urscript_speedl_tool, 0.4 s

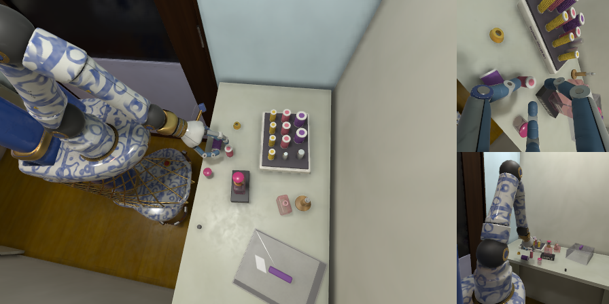R -109 732 314, 68 73 -5, 31 -35 -89, 45, tips 0 -31 147, 26 15 147, -27 15 146. Base. Camera 831, -10 93 36, 99 10 0

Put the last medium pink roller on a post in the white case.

speedl(in_tool([-0.003, 0.006, 0.098, 0.00, 0.00, 0.00]), a=5)
rq_move(184)
set_thumb([0.000, 0.006, -0.001])
set_index([-0.008, -0.004, -0.001])
set_middle([0.005, -0.003, -0.001])
set_base([0.000, 0.000, 0.000])
